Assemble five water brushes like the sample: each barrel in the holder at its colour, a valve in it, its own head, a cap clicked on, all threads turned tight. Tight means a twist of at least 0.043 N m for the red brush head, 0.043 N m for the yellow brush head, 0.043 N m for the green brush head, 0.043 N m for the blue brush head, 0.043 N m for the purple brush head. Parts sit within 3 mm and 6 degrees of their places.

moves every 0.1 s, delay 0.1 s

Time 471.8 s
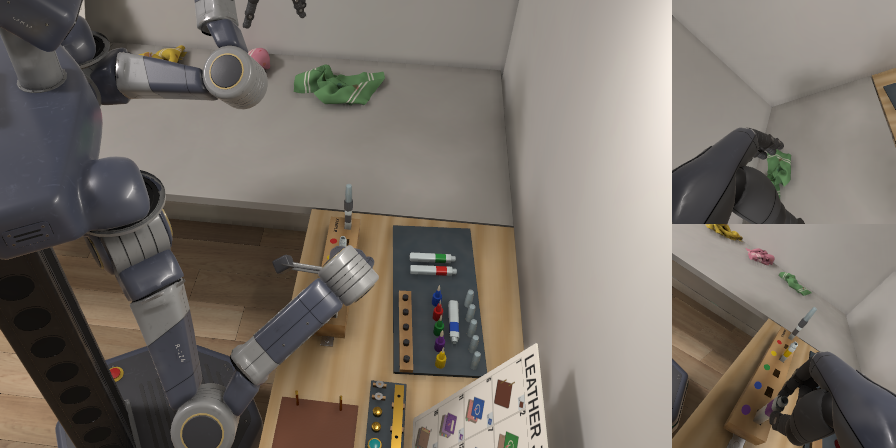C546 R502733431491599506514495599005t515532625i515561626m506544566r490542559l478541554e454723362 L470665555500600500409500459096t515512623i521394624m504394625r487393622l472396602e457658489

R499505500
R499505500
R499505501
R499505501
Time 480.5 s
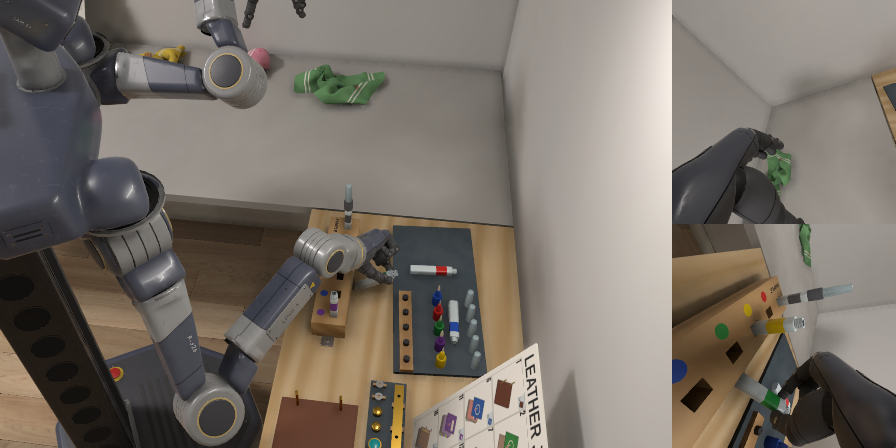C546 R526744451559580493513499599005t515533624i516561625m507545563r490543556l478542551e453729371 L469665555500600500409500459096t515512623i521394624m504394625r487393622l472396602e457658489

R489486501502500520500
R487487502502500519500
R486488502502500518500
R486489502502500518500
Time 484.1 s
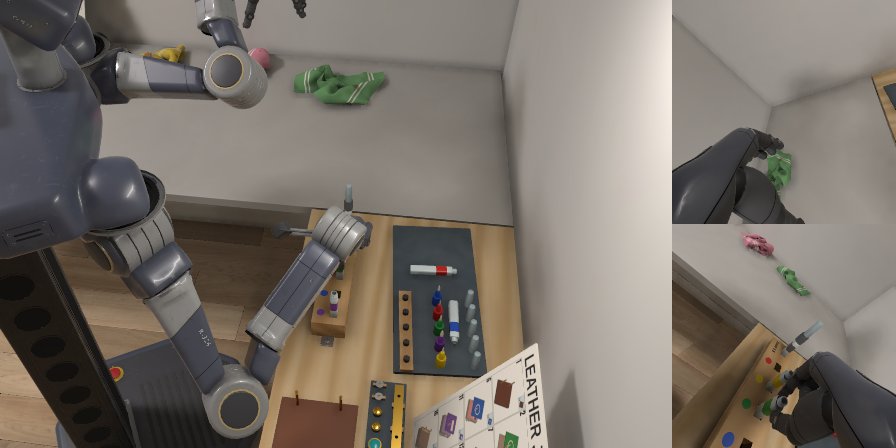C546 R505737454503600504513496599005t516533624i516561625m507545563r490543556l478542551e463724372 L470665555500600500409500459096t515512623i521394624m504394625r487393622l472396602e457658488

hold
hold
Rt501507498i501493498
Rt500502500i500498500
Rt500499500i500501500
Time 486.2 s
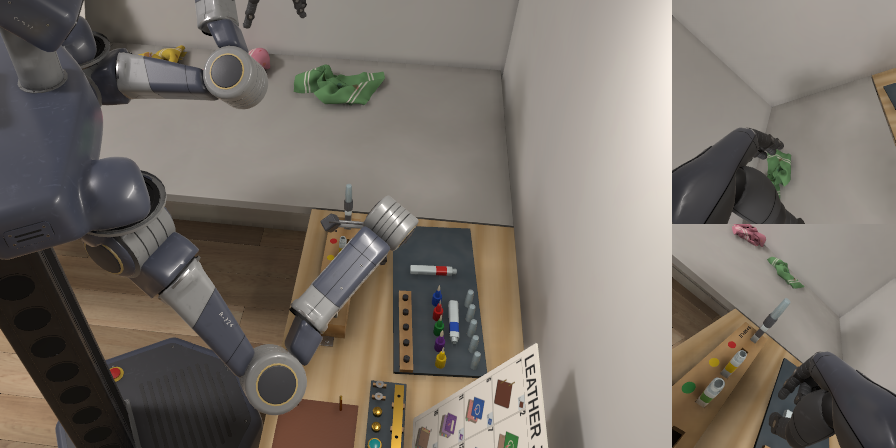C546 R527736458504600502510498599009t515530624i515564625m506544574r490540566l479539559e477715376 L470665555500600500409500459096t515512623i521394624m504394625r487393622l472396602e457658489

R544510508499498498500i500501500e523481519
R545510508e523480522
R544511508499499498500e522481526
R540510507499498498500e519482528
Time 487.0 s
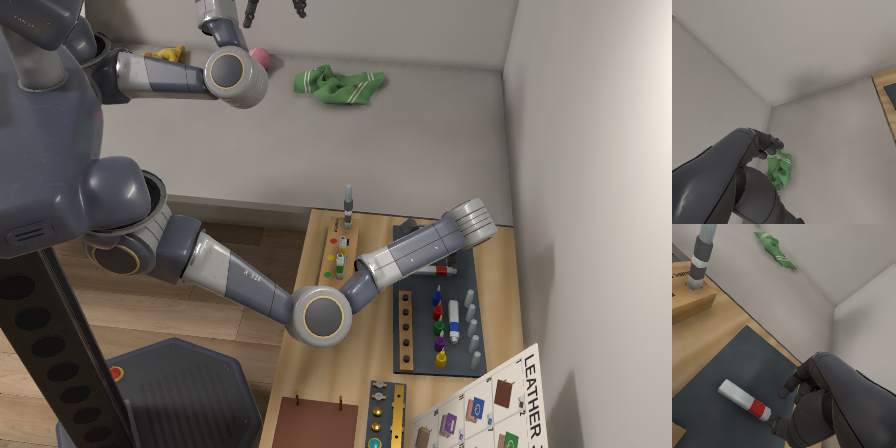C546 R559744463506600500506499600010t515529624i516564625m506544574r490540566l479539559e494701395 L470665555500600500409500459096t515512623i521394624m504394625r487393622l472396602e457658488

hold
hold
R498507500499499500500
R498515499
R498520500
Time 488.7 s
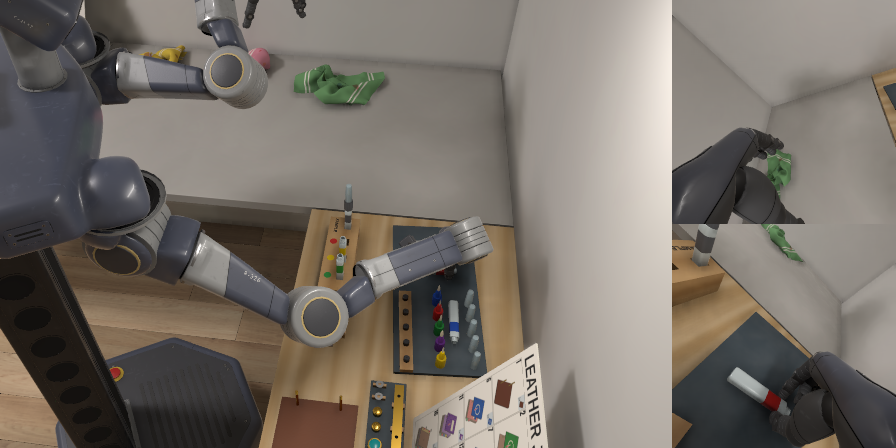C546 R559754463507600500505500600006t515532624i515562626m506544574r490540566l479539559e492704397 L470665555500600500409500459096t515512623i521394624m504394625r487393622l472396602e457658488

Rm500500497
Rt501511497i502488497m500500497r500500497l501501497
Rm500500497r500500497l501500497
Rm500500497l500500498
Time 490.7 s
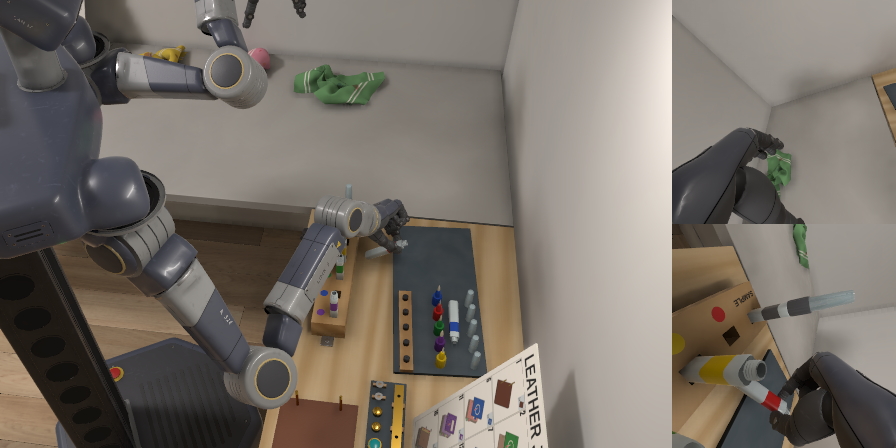C546 R531744471559581493512500599005t515532624i516561625m507545562r490542556l478542551e472723381 L470665555500600500409500459096t515512623i521394624m504394625r487393622l472396602e457658489

R486489502501500513500
R489486501502500517500
R489487501502500518500
R488487501502500518500
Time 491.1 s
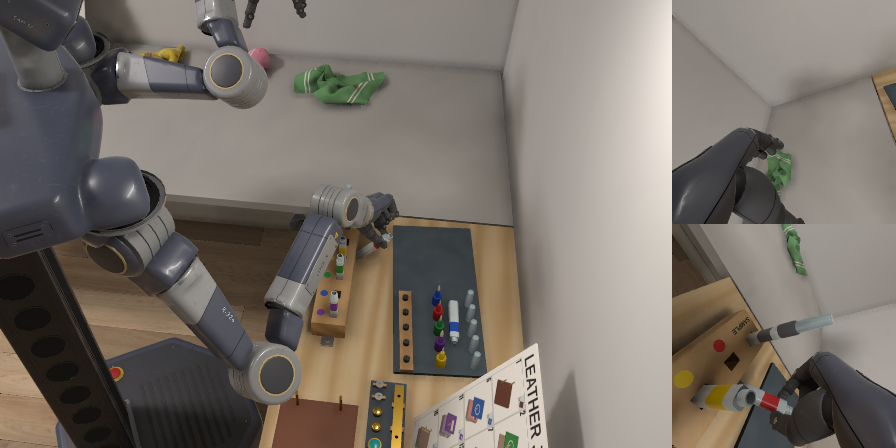C546 R525740472543590494513500599005t515532624i516560625m507545562r490542556l478542551e474722383 L470665555500600500409500459096t515512623i521394624m504394625r487393622l472396602e457658489

R487488502502500518500e515487504
R487490502502500518500
R486491502502500518500
R484493502502500517500
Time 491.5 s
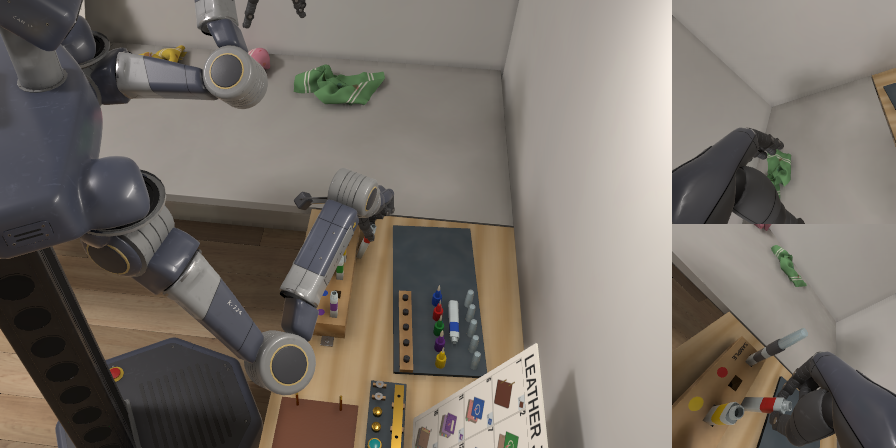C546 R519736473518598497513501599005t515532624i516560625m507545562r490542556l478542551e479717385 L470665555500600500409500459096t515512623i521394624m504394625r487393622l472396602e457658488

R484493502502500515500
R489488501501500509500
R495483501
R495481501
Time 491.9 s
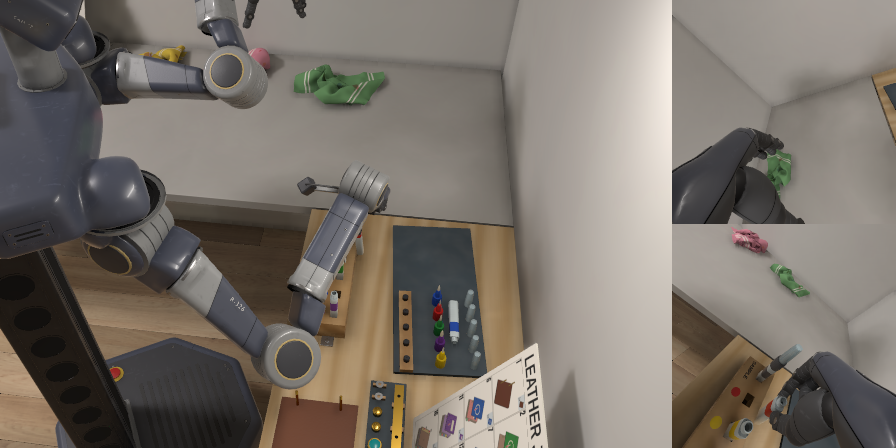C546 R513732474500600499512501599005t515532624i516560625m507545562r490542556l478542551e482716386 L470665555500600500409500459096t515512623i521394624m504394625r487393622l472396602e457658488

R493483502t502512496i502490497r499501499
R487490503
R484498503
R489501502
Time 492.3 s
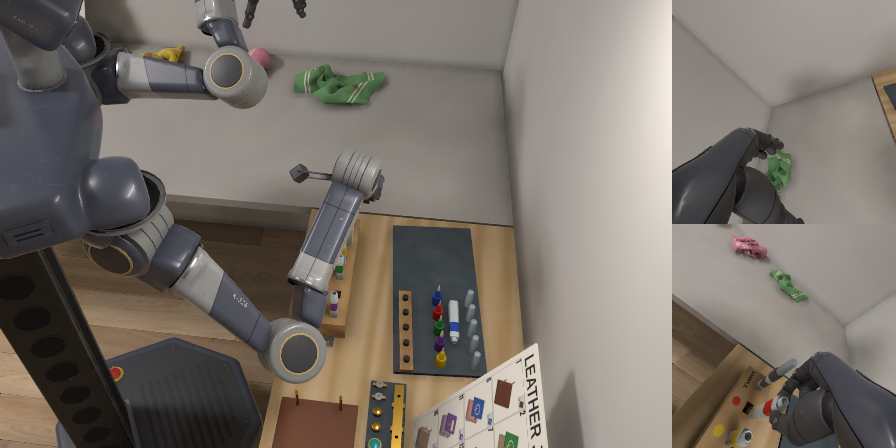C546 R510726475500600499512501599005t516533624i516561625m507545562r490543556l478542551e484713387 L470665555500600500409500459096t515512623i521394624m504394625r487393622l472396602e457658488

hold
hold
hold
hold
R499500500501500500500
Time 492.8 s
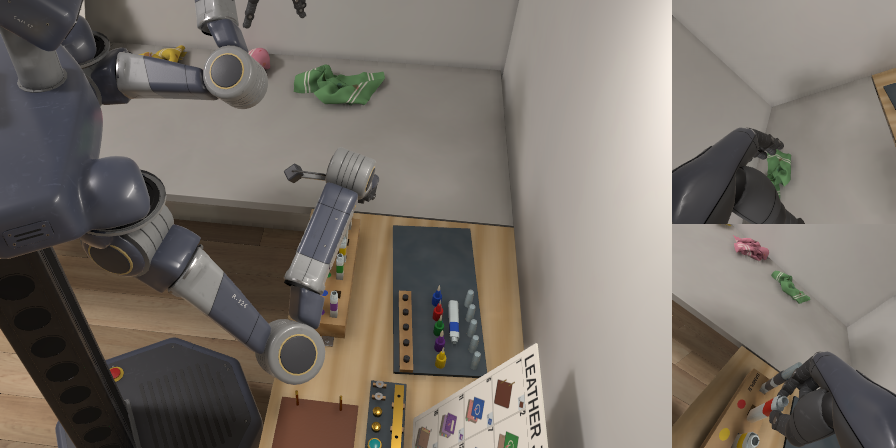C546 R507727475500600499512501599005t516533624i516561625m507545562r490543556l478542550e483714388 L470665555500600500409500459096t515512623i521394624m504394625r487393622l472396602e457658488

R498501500504500498500e494505494
R498503501507500496500
R499504501507501497500
R499505501504501498500
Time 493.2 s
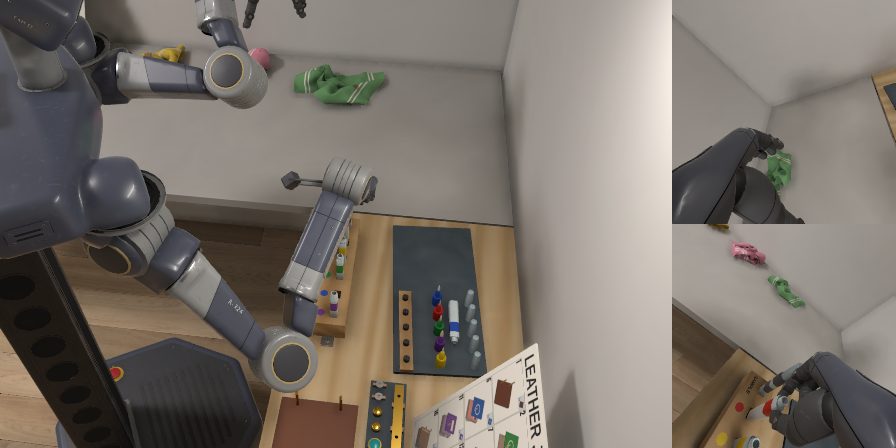C546 R507728476503600505512495599005t516533624i516561625m507545562r490543556l478542550e480717386 L470665555500600500409500459096t515512623i521394624m504394625r487393622l472396602e457658488

R499505501
R499505500
R499506500
R499505500
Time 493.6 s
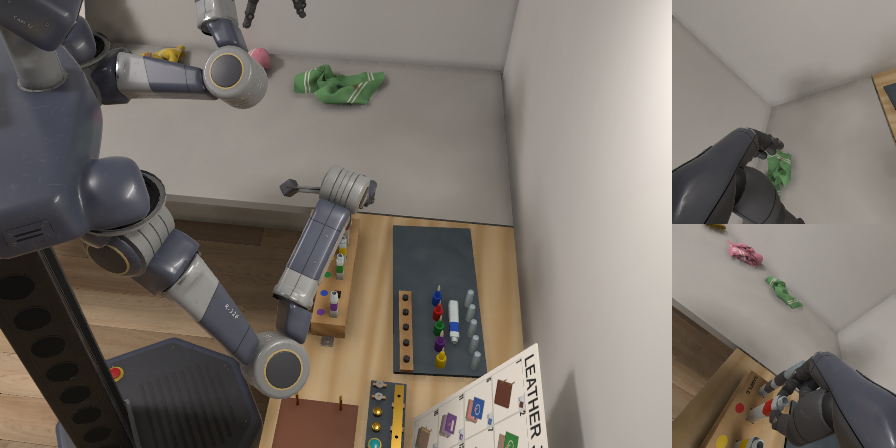C546 R507730476504600508513491599005t516533624i516561625m507545562r490543556l478542550e477720385 L470665555500600500409500459096t515512623i521394624m504394625r487393622l472396602e457658489

R499505500
R499505500
R499505500
R499505500
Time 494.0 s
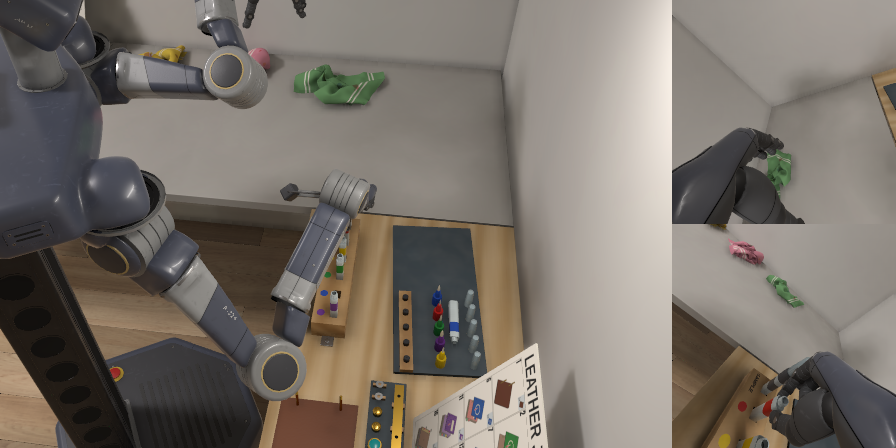C546 R508733476504600508513491599005t516533624i516561625m507545562r490543556l478542550e476721385 L470665555500600500409500459096t515512623i521394624m504394625r487393622l472396602e457658489

R499505500
R499505500
R499505500
R499505500
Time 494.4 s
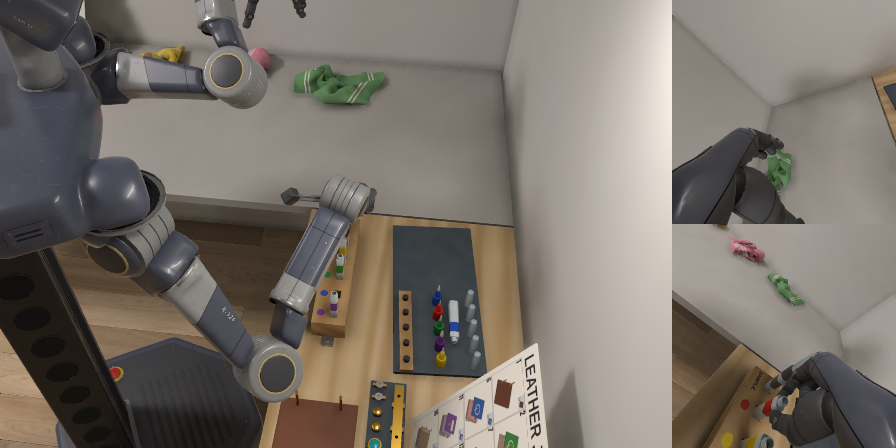C546 R508736476504600508513491599005t516533624i516561625m507545562r490543556l478542550e474722385 L470665555500600500409500459096t515512623i521394624m504394625r487393622l472396602e457658489

R499505501
R499503501
R499501500
hold
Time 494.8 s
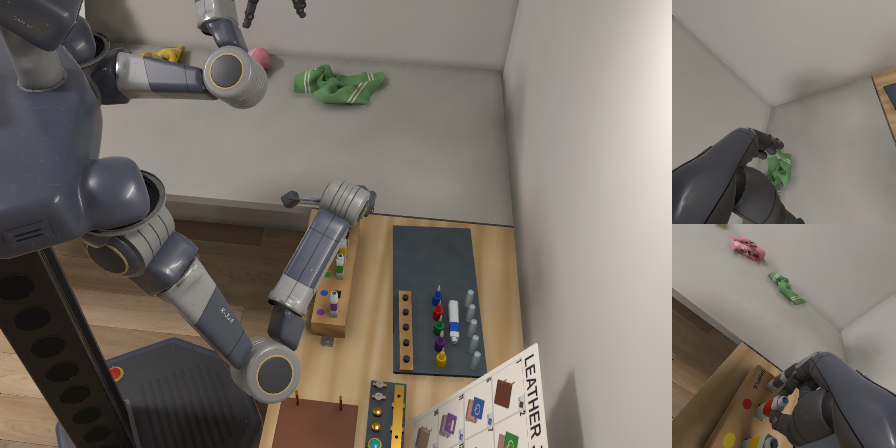C546 R508737476504600508513491599005t516533624i516561625m507545562r490543556l478542550e473723385 L470665555500600500409500459096t515512623i521394624m504394625r487393622l472396602e457658489

hold
Rt500510497i501490497
R499499499t500504499i500495499
R500493498t500499500i500501500
R504487495t500498500i500502500
R515488485t500497500i500503500
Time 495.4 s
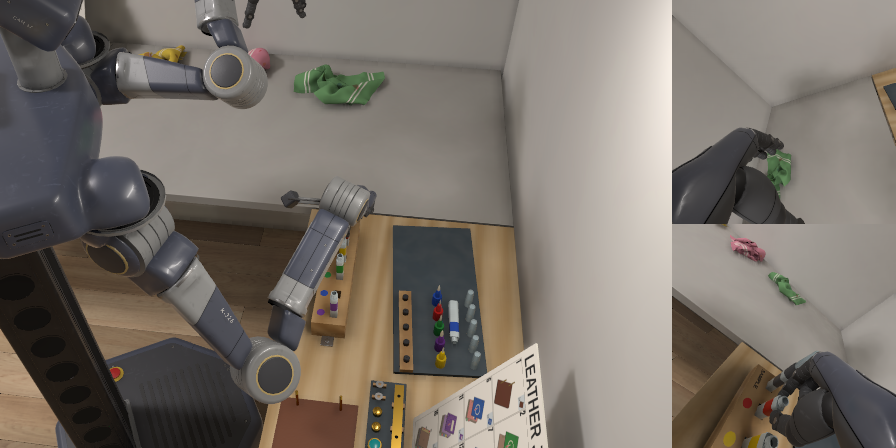C546 R508736476504600508513491599006t516532624i516562626m507545562r490543556l478542550e474723385 L470665555500600500409500459096t515512623i521394624m504394625r487393622l472396602e457658489

R528493474499499499500t500501500i500499500
R535498469498499498500t500497500i500502500m500500502r500499502l500499501e506488487
R536501468498500498500t500488500i500511499m500499505r500499504l500499503e505488487
R536503468498500497500t500479500i500520499m500497506r500498507l501498506e504490490
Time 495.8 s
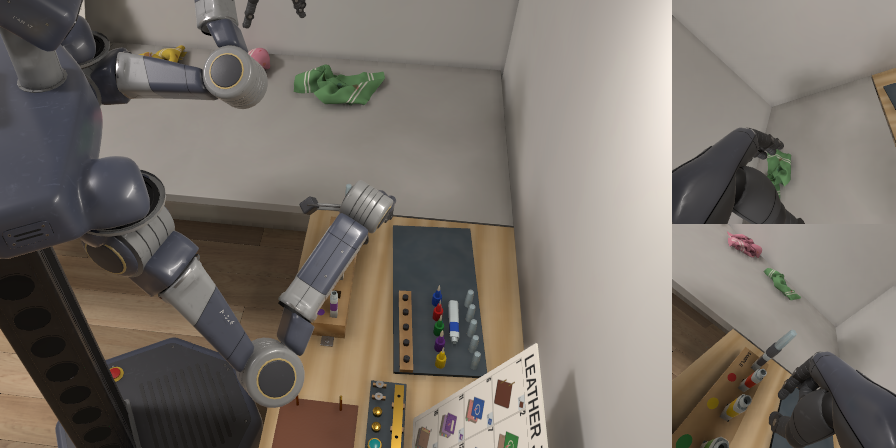C546 R518733466506600507512493599008t516531624i516564626m507545563r490543556l478542551e476719381 L470665555500600500409500459096t515512623i521394624m504394625r487393622l472396602e457658489

R536504468497499497500t500474500i500525500m499500506l501499504e505490492
R535505468497499498500t500473500i500526500m499500506r500500503e506490493
R535506469498500498500t500476498i500523498m500501505r500500502l500500502e507490495
R536508469498500497500t500484498m500500504r500500502e507489496
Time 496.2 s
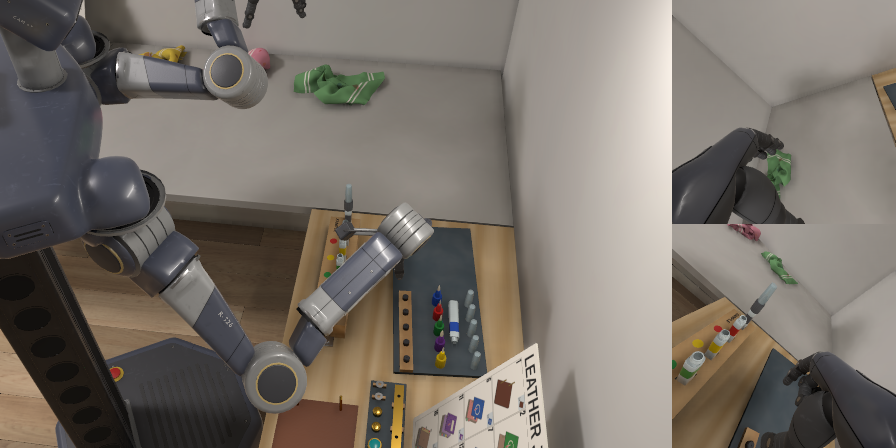C546 R535735452509600503511496599049t515503625i515591626m506544570r490541562l478540556e478715377 L470665555500600500409500459096t515512623i521394624m504394625r487393622l472396602e457658488

R536509469498500497500
R534511470498500497500r500500502l500500502
R531512472497500497500
R523513479l501500501
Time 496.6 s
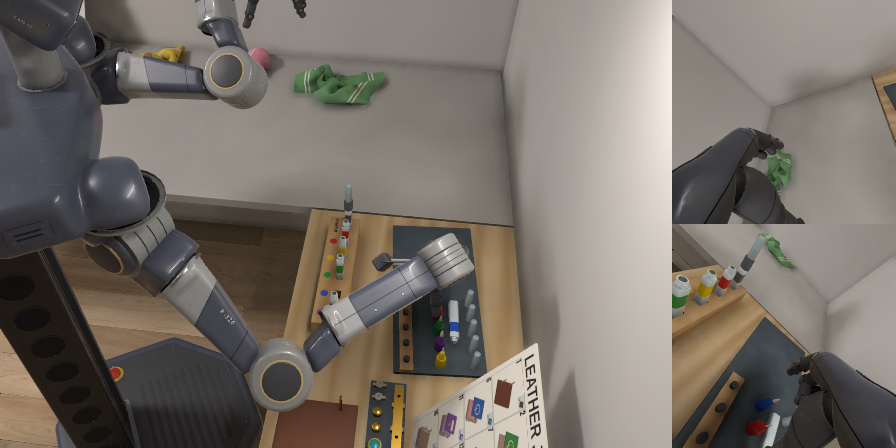C546 R551740438512599501511498599072t515488623i515605623m506544574r490541565l478540558e481710376 L470665555500600500409500459096t515512623i521394624m504394625r487393622l472396602e457658488

R514512487
R505507495l501499501
hold
hold
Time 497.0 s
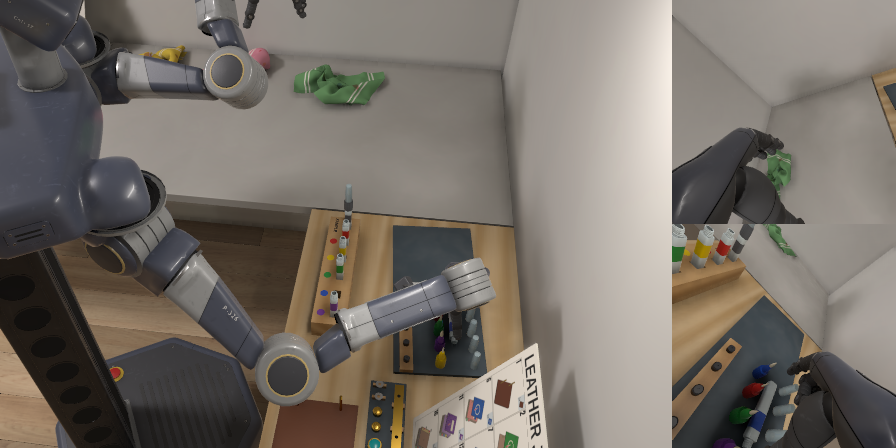C546 R559745432514599499511499599072t515488623i515605623m506544574r490541566l479539559e483709377 L470665555500600500409500459096t515512623i521394624m504394625r487393622l472396602e457658488

hold
R499499500
hold
R499500501500499500500
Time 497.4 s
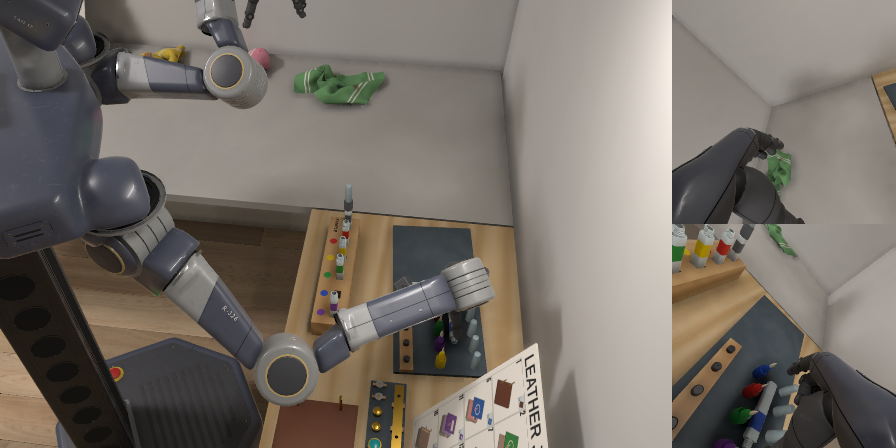C546 R558745432514599499511499599072t515488623i515605623m506544574r490541566l479539560e483709377 L470665555500600500409500459096t515512623i521394624m504394625r487393622l472396602e457658488

R499507501
R499514501499499500500
R498518500
R498517500
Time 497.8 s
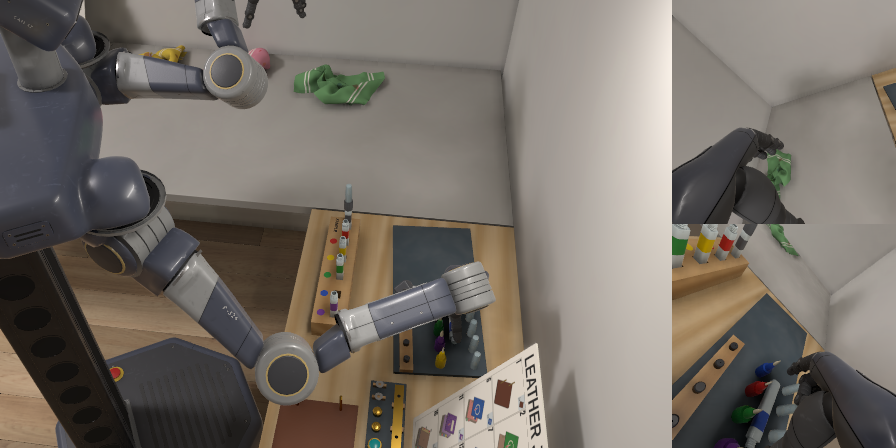C546 R559748432514599499510500600072t515488623i515605623m506544574r490541566l479539560e483709377 L470665555500600500409500459096t515512623i521394624m504394625r487393622l472396602e457658488

R499514500
R499509501
R499503501
R499500500
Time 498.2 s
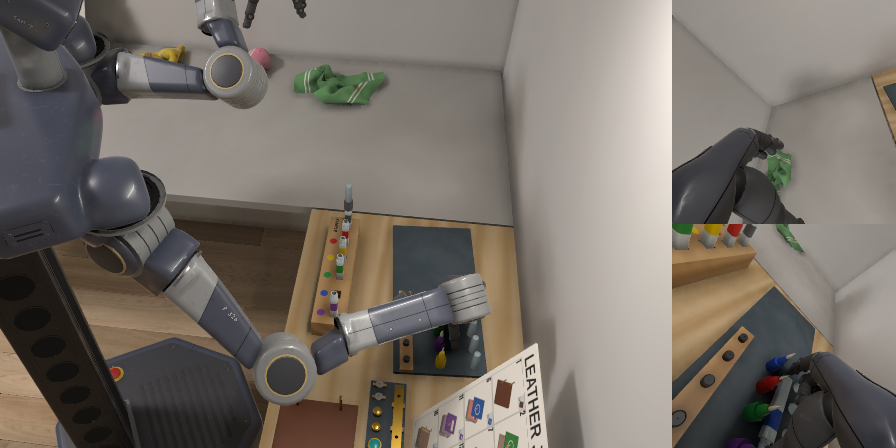C546 R558755432513599498510500600072t515488623i515605623m506544574r490541566l479539560e482712379 L470665555500600500409500459096t515512623i521394624m504394625r487393622l472396602e457658488

Rt500502501i500498501
Rt500511502i500488502
Ri500489502
Rt500507501
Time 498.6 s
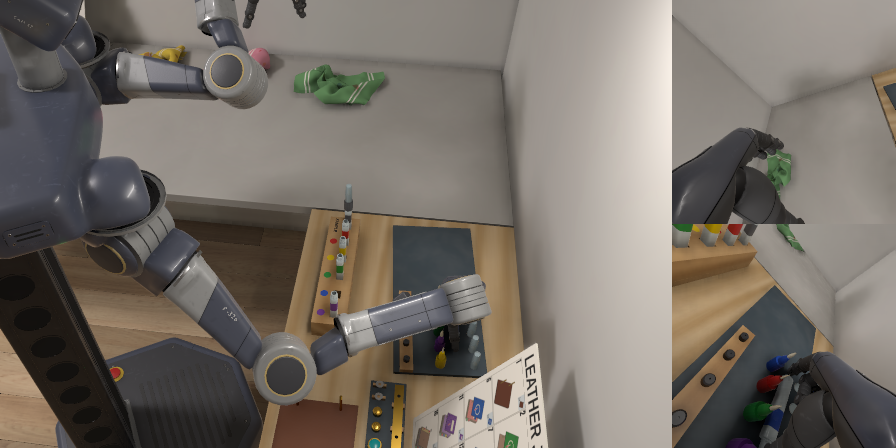C546 R559755432514599498510500600067t515490624i515602625m506544574r490541566l479539560e481712379 L470665555500600500409500459096t515512623i521394624m504394625r487393622l472396602e457658488

Rt500504501
Rt500508502i500491502m500500498r500500498l500501498
Rt500514503i500487503m500500497r500500497l501500497
Rm500500497l501500497
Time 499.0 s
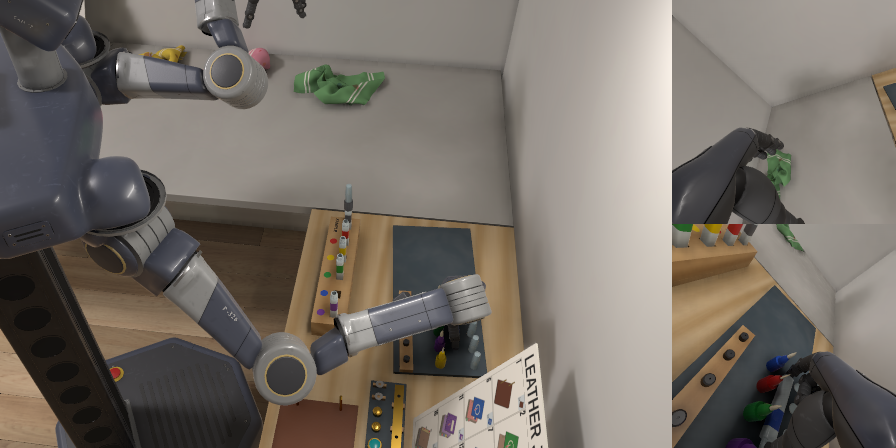C546 R559755432514599498510500600063t515493624i515598625m506544573r490541565l479539559e481712379 L470665555500600500409500459096t515512623i521394624m504394625r487393622l472396602e457658488

Rt500514502i500486502m500500497r500500497l501500497
Rm500500497r500500497
Rm500500497l500500498
Rm500500497r500500497l500500498
R499497500
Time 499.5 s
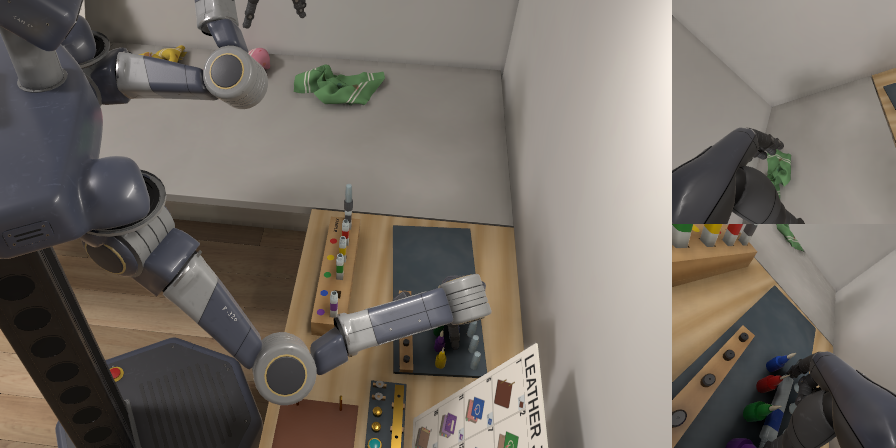C546 R558755432514599498510500600063t515493624i515598625m506544569r490540561l479539555e481712379 L470665555500600500409500459096t515512623i521394624m504394625r487393622l472396602e457658488

R499492500m500500497r500501497l500501498e503495497
R499488502
R498487504m500500497r500501498l500501498
R499490515
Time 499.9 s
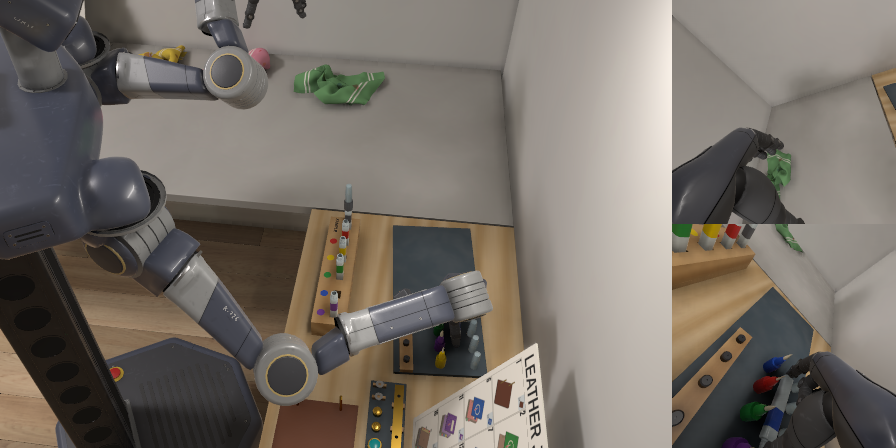C546 R559752432514599498510500600062t515493624i515598625m506544565r490541558l478540553e482710378 L470665555500600500409500459096t515512623i521394624m504394625r487393622l472396602e457658488

R501495531
R502498543m500501499r500501499l500501499
R502500548
R501501550
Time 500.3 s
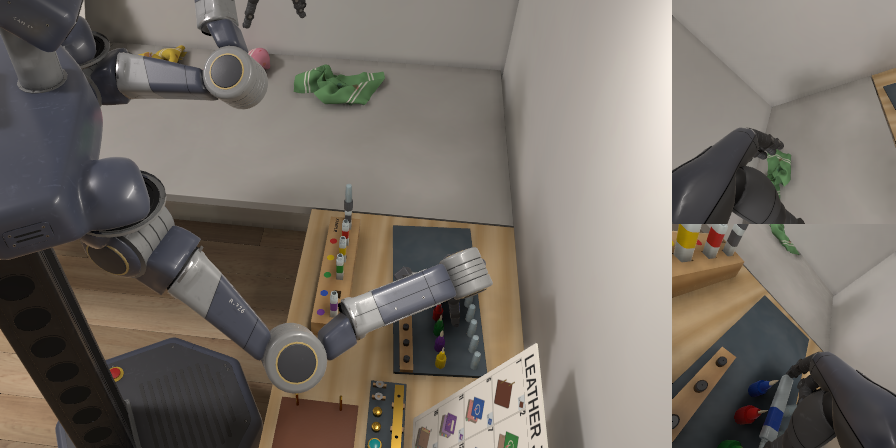C546 R559750444513599498509500600063t515493624i515598625m506544563r490542557l478541551e486709383 L470665555500600500409500459096t515512623i521394624m504394625r487393622l472396602e457658489

R501503549e513491529
R501504540
R500506528
R500508515
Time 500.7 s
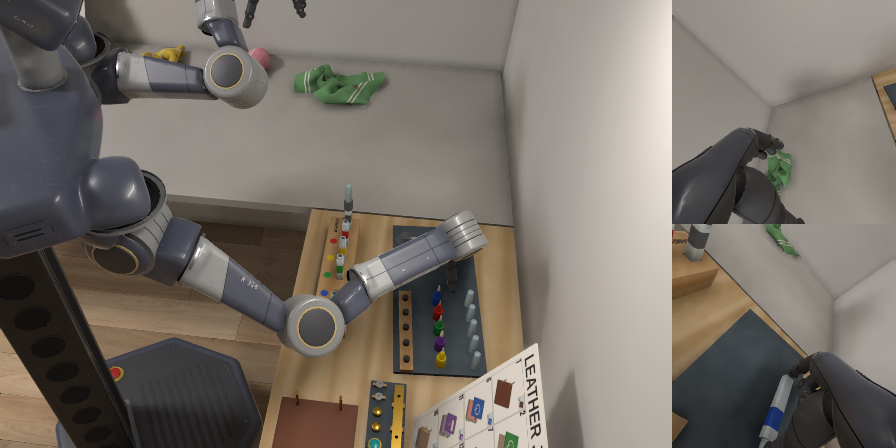C546 R560751464513599498509501600063t515493624i515598625m506545563r490542556l478542551e491706395 L470665555500600500409500459096t515512623i521394624m504394625r487393622l472396602e457658488

R500507505
R499504500
R498501500
hold
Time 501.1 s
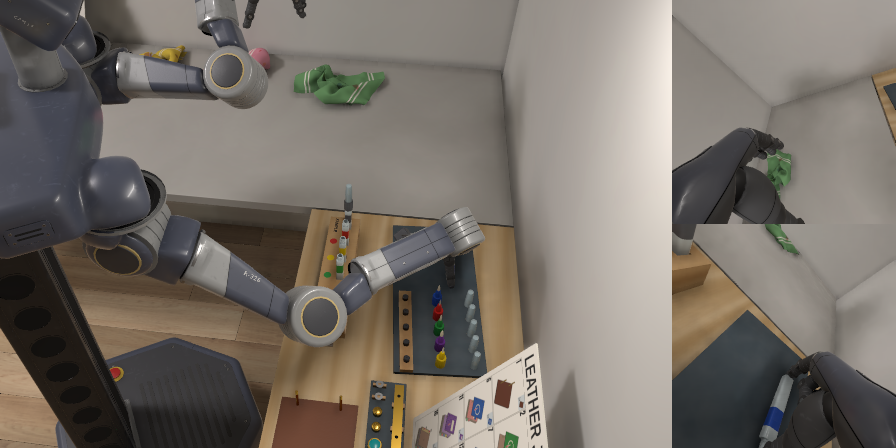C546 R561755468514599498510500600063t515493624i515598625m506545563r490542556l478542551e491706398 L470665555500600500409500459096t515512623i521394624m504394625r487393622l472396602e457658488

hold
Rt499514502i500488501r499501500
Rt500506501i500494501r500501500
Rt500499500i500500501r500499500
Rt500498500i500501501r500499500
Rt500497500i500502500
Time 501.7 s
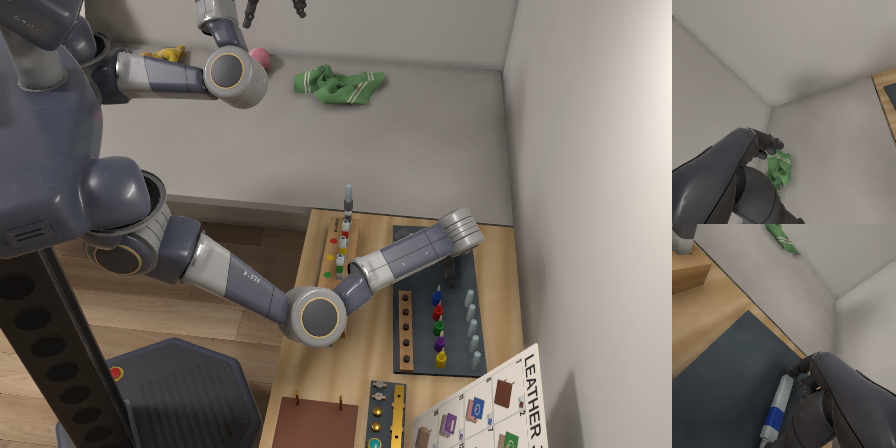C546 R561755468514599498510500600064t515493624i515599625m506545563r490543556l478542551e491706398 L470665555500600500409500459096t515512623i521394624m504394625r487393622l472396602e457658488

Rt500497499i500502499
Rt501496499i501506498m500499503r500500502l500499502
Rt501498499i501506498m500500506r500499504l500499503
Rt500499500m500500506l501498506
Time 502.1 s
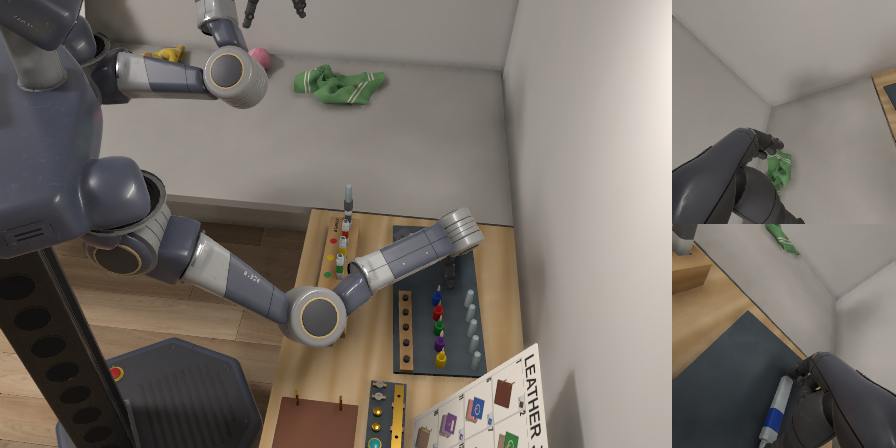C546 R561755468514599499510500600069t515489623i515600625m506545564r490542557l478541551e491706398 L470665555500600500409500459096t515512623i521394624m504394625r487393622l472396602e457658488

Ri500503499m500500506r500499506l500500504
R499499500m500499505l501500502
Rm500499504r500500504l500500502
Rr500500502
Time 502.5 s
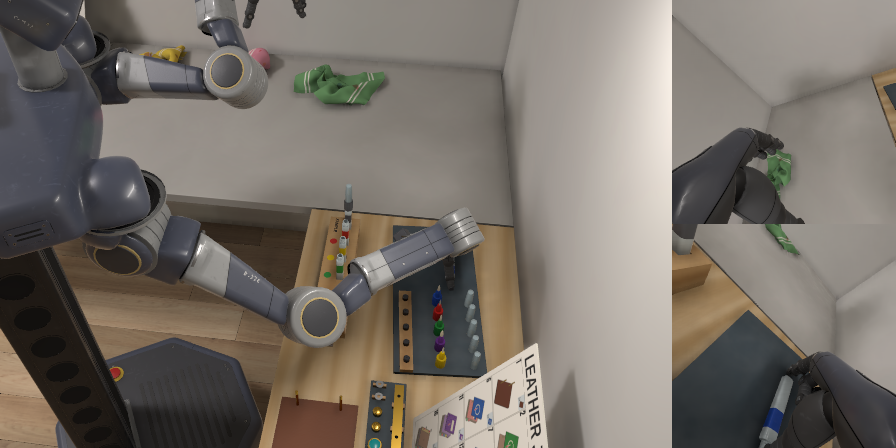C546 R561755468514599498510500600072t515487623i516605624m506544571r490540563l478540556e491706398 L470665555500600500409500459096t515512623i521394624m504394625r487393622l472396602e457658488

R499494500r500500502
R499486500m500500501l501500502
R499483499500504500500
R499487498501510500500t500501500i499499500l501499501
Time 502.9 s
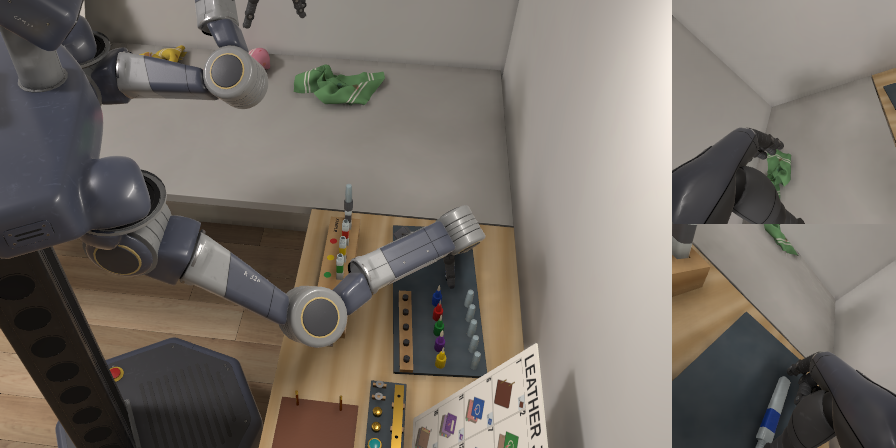C546 R561752468514599498509500600072t515488623i516605624m506543574r490540566l478540558e492706398 L470665555500600500409500459096t515512623i521394624m504394625r487393622l472396602e457658488

R498492498501514500500t500509501i499491501
R498496498501517500500t500511501i500488501
R499497498500518501500t500515501i500490500e497502492
R499497498500518501500t500514501i500494499
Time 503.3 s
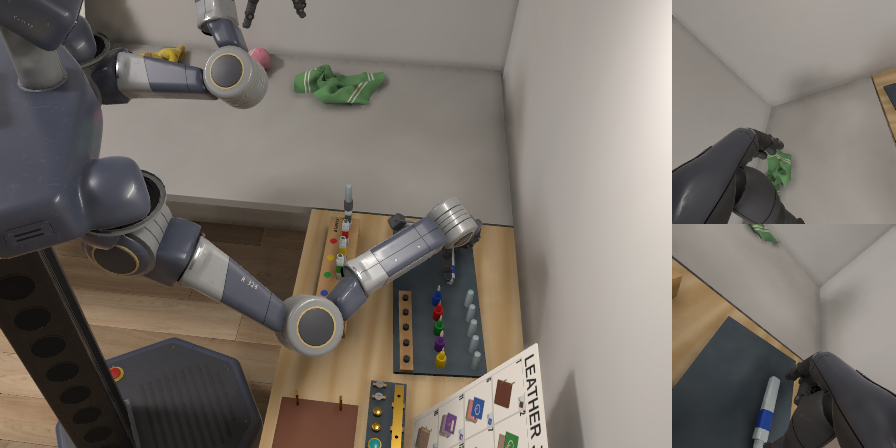C546 R561748467513599497529499596059t515495624i515596627m506543574r490540566l479539559e490708394 L470665555500600500409500459096t515512623i521394624m504394625r487393622l472396602e457658488

R500496497501518500500t500513500i500492499
R498497498501518500500t500512500i500489500
R498498498501518501500t500511500i500489500
R499498498501518501500t500510500i500488500
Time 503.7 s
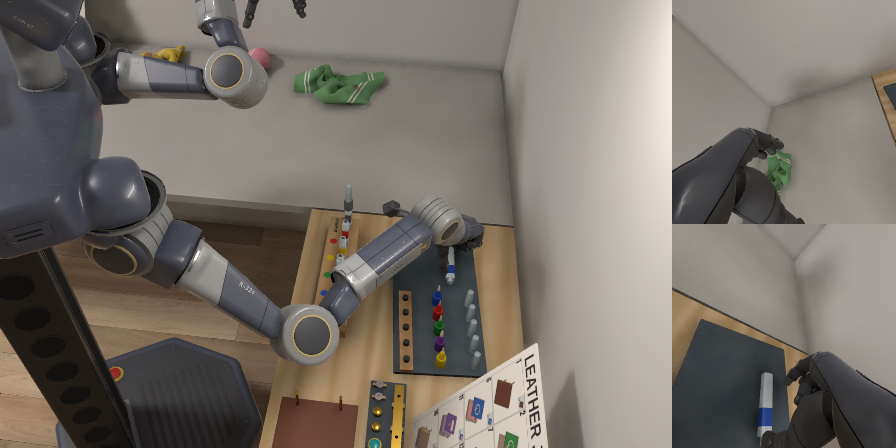C546 R561747466511599495554498584038t515511624i515584625m506543574r490540566l479539559e488709391 L470665555500600500409500459096t515512623i521394624m504394625r487393622l472396602e457658488

R499497497500518500500t500509500i500488500
R499497497500517500500t500508500i500488500
R499497498500517501500t500509500i500494500
R499497498501518501500t500503500i500495500
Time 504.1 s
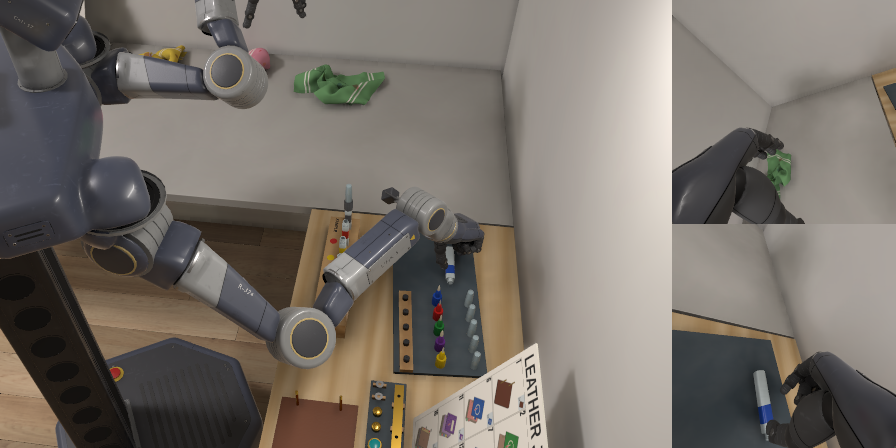C546 R561747464509599493574498567019t515523625i515570626m506543574r490540566l479539559e487711392 L470665555500600500409500459096t515512623i521394624m504394625r487393622l472396602e457658488

R499497498501518500500t500501500i500498500e502499505
R499498497500518500500t500503499i500493499m500500499
R499497497500518500500t500501500i500498500m500501500
R499497498501518501500t500505499i500495499m500500499
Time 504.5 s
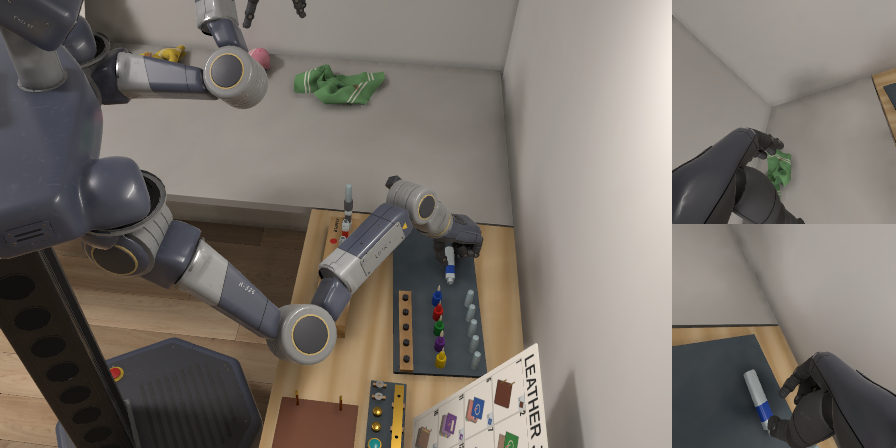C546 R561746463506600493588498548013t515526625i515566626m506543574r490540566l479539559e487711394 L470665555500600500409500459096t515512623i521394624m504394625r487393622l472396602e457658488

R499497498501518501500t500501500i500502500m500500501
R499497497500518501500
R499498497500518500500
R499497497500518500500
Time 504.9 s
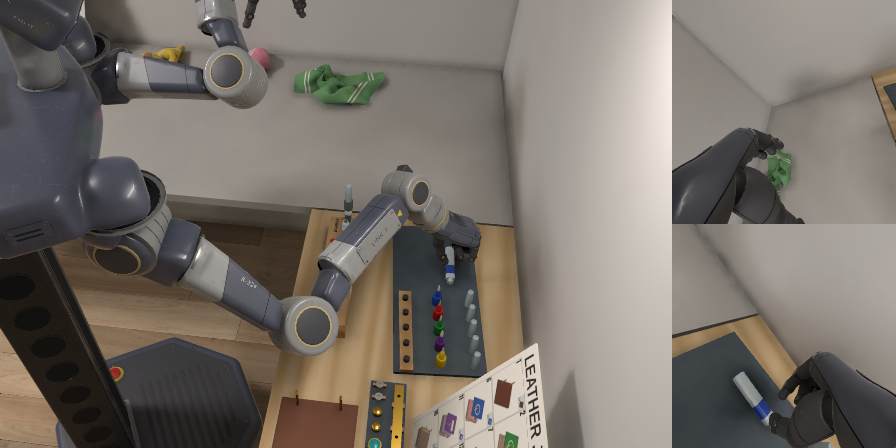C546 R560745462502600492598499519009t515530624i515564625m506544574r490540566l479539559e488711398 L470665555500600500409500459096t515512623i521394624m504394625r487393622l472396602e457658488

R499497497501516501500
R499497496501514500500
R498498497500510500500
hold
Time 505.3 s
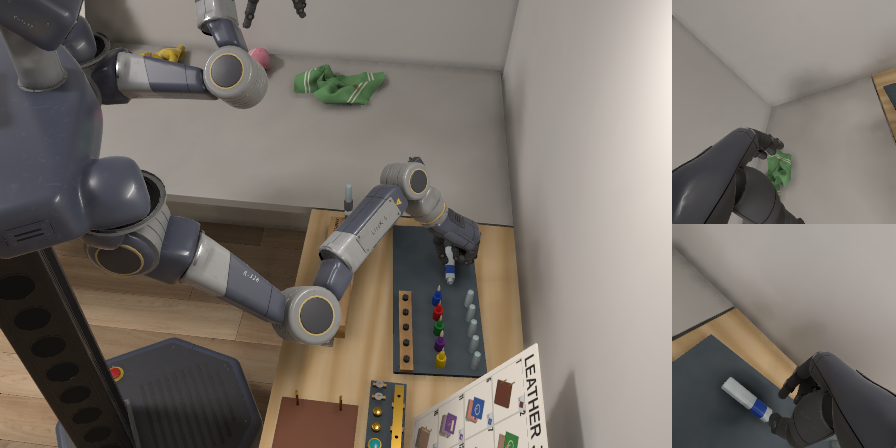C546 R560744461500600493600500494009t515529624i515564625m506544575r490540566l479539559e489711402 L470665555500600500409500459096t515512623i521394624m504394625r487393622l472396602e457658488

hold
R499501500
R500507499e501499499
R500515498499499500500
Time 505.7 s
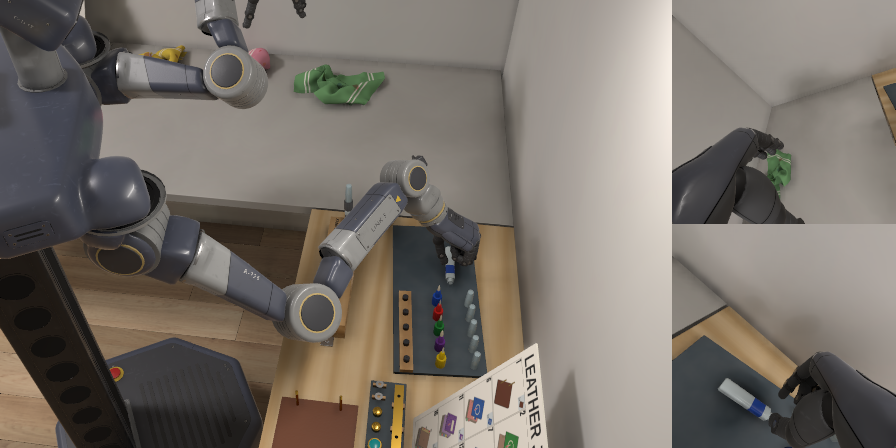C546 R560744460500600493600500491009t515529624i515564625m506544575r490540566l479539559e489710403 L470665555500600500409500459096t515512623i521394624m504394625r487393622l472396602e457658488

R499519498
R498520499
R499515500
R499509501
